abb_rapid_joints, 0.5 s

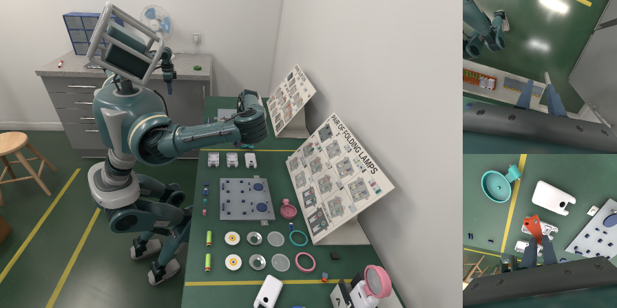R joints 118 44 -115 108 -62 87 52, 393 -194 92, -21 -1 -98, 7 -100 -1, 13. L joints 125 89 -107 119 99 -106 5, 331 409 122, 0 0 -100, 43 90 0, 27. Torso joints 262. Base. Camera -126 -887 695, 46 65 -61, 83 -55 4
T_ROB_R: MoveAbsJ [118.3,44.2,-114.9,107.6,-62.0,87.2,52.0], vmax, fine, tool0;
T_ROB_R: g_MoveTo 12.7;
T_ROB_L: MoveAbsJ [125.0,89.2,-106.8,118.6,99.3,-105.7,5.0], vmax, fine, tool0;
T_ROB_L: g_MoveTo 27.2;
Set_torso [262.0];
Set_base [0.0,0.0,0.0];

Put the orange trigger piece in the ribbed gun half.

T_ROB_R: MoveAbsJ [118.4,44.5,-114.9,107.9,-62.1,87.1,52.0], vmax, fine, tool0;
T_ROB_R: g_MoveTo 0.0;
T_ROB_L: MoveAbsJ [125.1,89.1,-106.7,118.9,99.4,-105.9,5.4], vmax, fine, tool0;
Set_base [31.8,61.0,12.1];
